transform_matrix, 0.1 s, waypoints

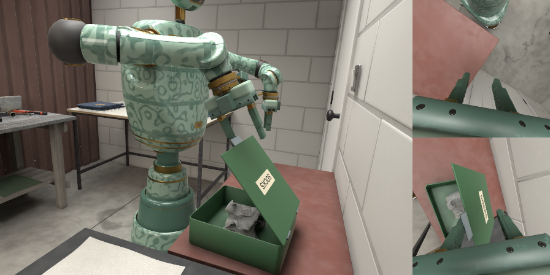R 472 -341 1049, 45 14 -88, 89 2 45, 60. L 364 235 966, 0 0 -100, -43 90 0, 45. Base. Camera 670 -931 1201, -45 86 -24, 88 47 4
right matrix: -0.079 0.891 0.447 0.472 0.990 0.019 0.137 -0.341 0.113 0.454 -0.884 1.049; gripper: 0.060
left matrix: -0.901 -0.434 0.004 0.364 -0.434 0.901 0.001 0.235 -0.004 -0.001 -1.000 0.966; gripper: 0.045
base: 0.000 0.000 0.000

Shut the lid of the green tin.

right matrix: -0.089 0.883 0.462 0.420 0.986 0.012 0.167 -0.341 0.142 0.470 -0.871 0.993
left matrix: -0.901 -0.434 0.011 0.365 -0.434 0.901 -0.003 0.235 -0.009 -0.007 -1.000 0.966
